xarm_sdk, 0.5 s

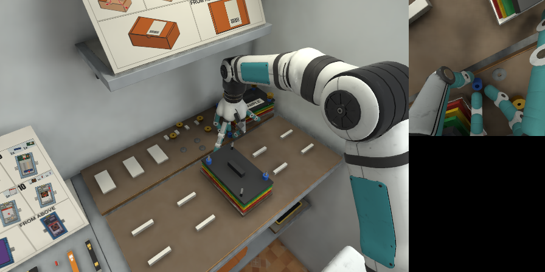R 640 -144 38, -1 0 -100, 99 13 -1, 25, tips 0 -21 146, 113 -37 129, 12 17 146, -12 16 147, -113 -37 129. Base. Camera 186 309 648, 57 -42 -70, -60 -80 -1
arm.set_servo_cartesian([640.0, -144.1, 37.6, -179.7, -0.1, 97.4])
arm.set_gripper_position(132)
arm.move_thumb(0.0, -20.6, 146.5)
arm.move_index(112.6, -36.8, 129.3)
arm.move_middle(12.0, 16.6, 146.4)
arm.move_ring(-11.7, 15.9, 146.5)
arm.move_little(-113.0, -36.9, 129.0)
base.move(0.0, 0.0, 0.0)

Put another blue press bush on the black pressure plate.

arm.set_servo_cartesian([639.0, -143.6, 30.6, -179.7, -0.1, 97.4])
arm.set_gripper_position(0)
arm.move_thumb(0.0, -11.9, 146.6)
arm.move_index(112.5, -36.8, 129.4)
arm.move_middle(7.2, 10.1, 146.6)
arm.move_ring(-7.1, 8.8, 146.9)
arm.move_little(-112.9, -36.9, 129.1)
base.move(-0.1, -0.1, 0.0)
